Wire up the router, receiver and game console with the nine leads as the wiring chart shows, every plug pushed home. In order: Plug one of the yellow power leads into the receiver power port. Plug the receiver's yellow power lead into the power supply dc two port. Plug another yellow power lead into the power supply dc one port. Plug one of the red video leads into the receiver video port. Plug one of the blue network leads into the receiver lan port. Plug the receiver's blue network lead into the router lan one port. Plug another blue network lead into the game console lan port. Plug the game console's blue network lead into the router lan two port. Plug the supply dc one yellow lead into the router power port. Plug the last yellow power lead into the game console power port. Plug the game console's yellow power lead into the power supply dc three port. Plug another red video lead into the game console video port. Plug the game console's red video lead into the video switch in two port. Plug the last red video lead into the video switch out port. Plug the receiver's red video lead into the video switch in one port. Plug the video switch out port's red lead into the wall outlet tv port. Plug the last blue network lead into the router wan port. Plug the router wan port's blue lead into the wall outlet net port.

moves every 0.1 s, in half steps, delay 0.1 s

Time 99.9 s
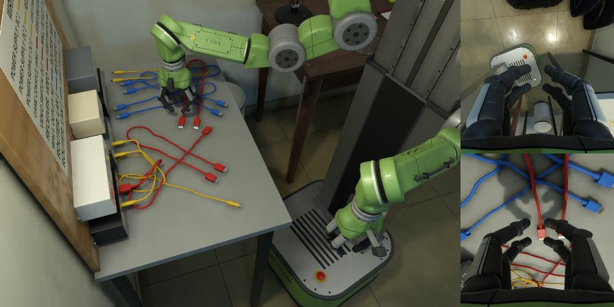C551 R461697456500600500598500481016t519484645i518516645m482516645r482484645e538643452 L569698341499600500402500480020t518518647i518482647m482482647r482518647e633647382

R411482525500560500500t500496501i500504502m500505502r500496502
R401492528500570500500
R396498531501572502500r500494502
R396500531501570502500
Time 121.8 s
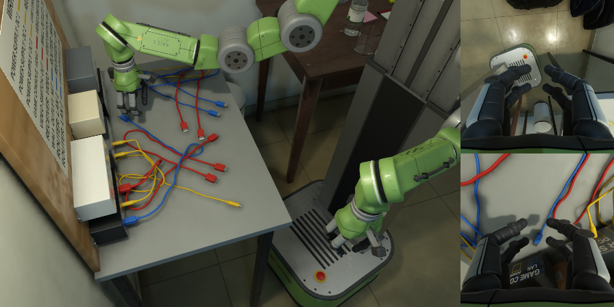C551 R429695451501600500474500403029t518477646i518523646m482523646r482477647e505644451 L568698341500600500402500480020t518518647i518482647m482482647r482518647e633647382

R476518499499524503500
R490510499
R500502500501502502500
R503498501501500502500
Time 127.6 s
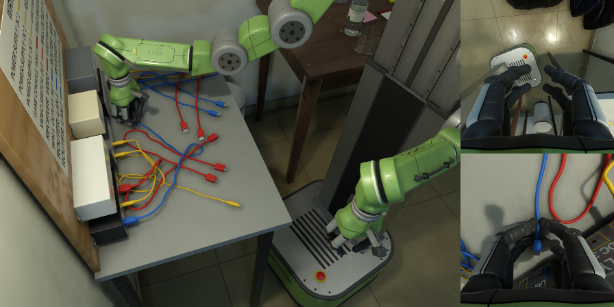C551 R424707450500600500454500411000t518494648i518510648m482512646r482488646e501645451 L569698341500600500402500480020t518518647i518482647m482482647r482518647e633647382

R504498499i500444442m500447449r500553450
R506488501r500552451
R508464502
R509444503
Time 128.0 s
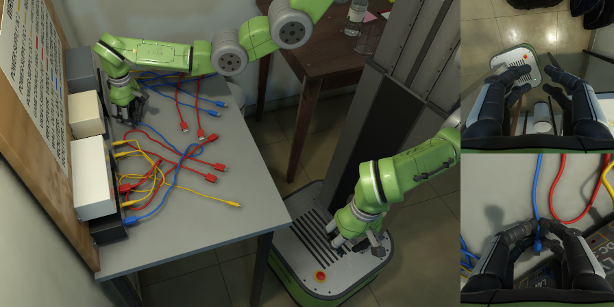C551 R425704450500600500454500411000t518494647i518509648m482512646r482489645e502645451 L568698341500600500402500480020t518518647i518482647m482482647r482518647e633647382

R511448502
R508462502
R504480499
R502492499500502500500
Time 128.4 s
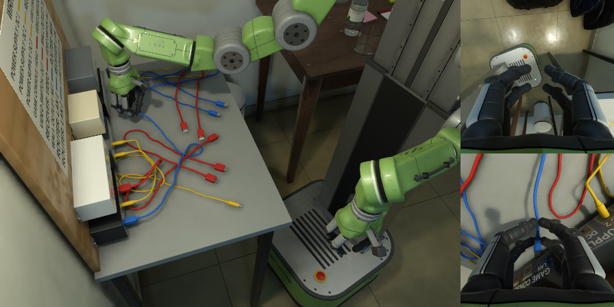C551 R426696451500600500454500411000t518494647i518509648m482512646r482489645e502644451 L569698341500600500402500480020t518518647i518482647m482482647r482518647e633647382

R502498499
hold
R503494498500498500500
R507482493500496500500
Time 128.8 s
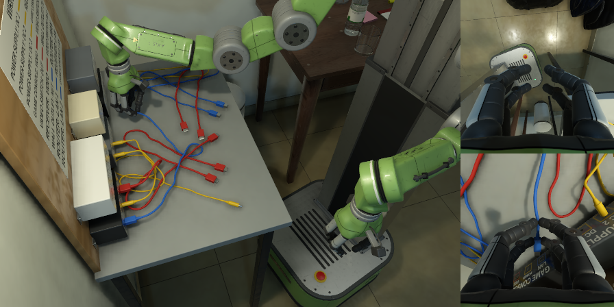C551 R426696451500600500453500412000t518494647i518509648m482512646r482489645e502644451 L568698341500600500402500480020t518518647i518482647m482482647r482518647e633647382

R514468481500492500500
R523458456500484500500
R532456428500476500500
R538466402500466500500
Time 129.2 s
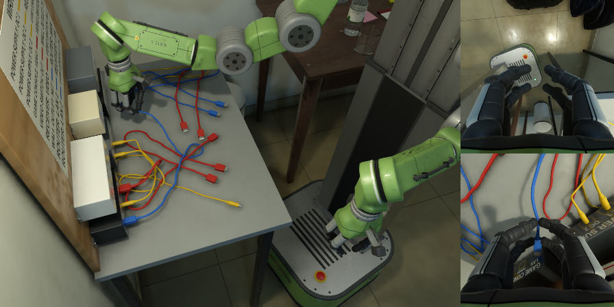C551 R429689444500600500461500408000t518494647i518509648m482512646r482489645e504643449 L568698341500600500402500480020t518518647i518482647m482482647r482518647e633647382

R540478387500460500500
R541482381501460497500
R543478380501460497500
R544472382499458498500
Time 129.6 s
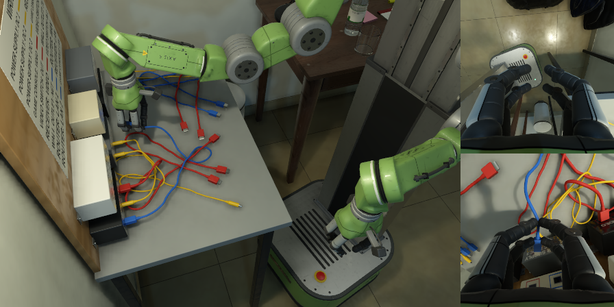C551 R438684420500600501489501401000t518494647i518509648m482512646r482489645e509642440 L569698341500600500402500480020t518518647i518482647m482482647r482518647e633647382

R543468385499458498500
R545464386500460500500
R543462387500462500500
R539464392499468498500e506460451 Le500502500
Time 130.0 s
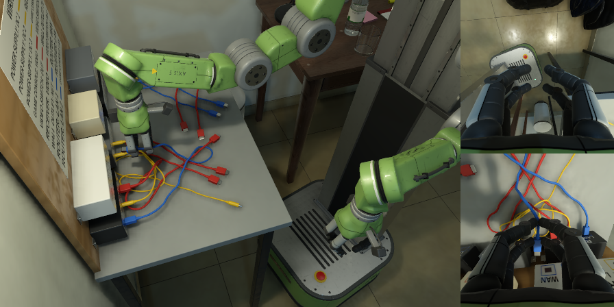C551 R447677394500600501520501402000t518494647i518509648m482512646r482489645e512638429 L569698341500600500402500480020t518518647i518482647m482482647r482518647e633647382

R528470402497476499500
R509484427497486499500
R491500453500494500500
R482506476
